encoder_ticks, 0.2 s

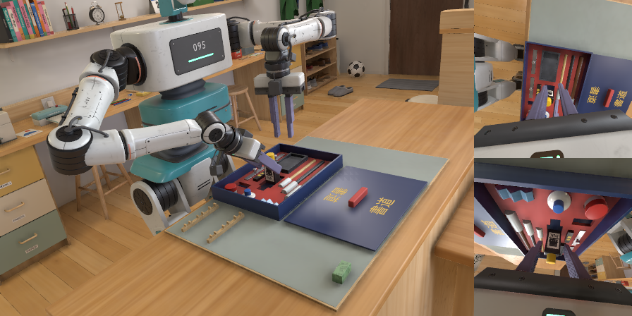R joints 62 52 -85 122 -96 42 154, 361 -17 71, 4 71 -70, -100 5 0, 56. L joints 91 26 -87 114 92 -92 -165, 370 61 145, 0 0 -100, 95 30 0, 28. Torso joints 360. Base. Camera 1000 -792 554, -64 66 -41, 75 65 -14
2752,2642,1084,3435,961,2526,3805,56,3082,2345,1054,3341,3094,996,170,28,360,0,0,2048

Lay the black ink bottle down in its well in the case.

2739,2638,1078,3425,950,2516,3798,56,3082,2346,1054,3341,3094,996,170,28,360,0,0,2048
